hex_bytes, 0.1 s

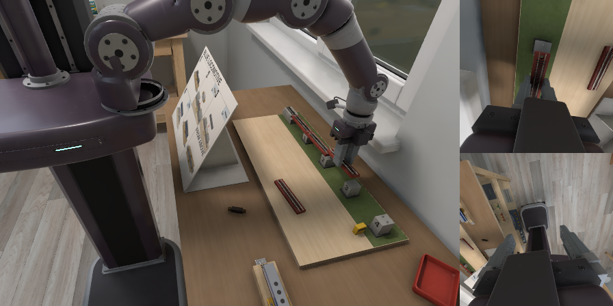R -369 191 150, 0 100 0, -97 0 -24, 94. L 319 492 570, 0 100 -5, -97 -1 -24, 25. Base. Camera 576, 0 64 77, 100 -1 0

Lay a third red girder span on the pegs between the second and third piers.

8008008008008008000007FF80081D800800800D79800800800
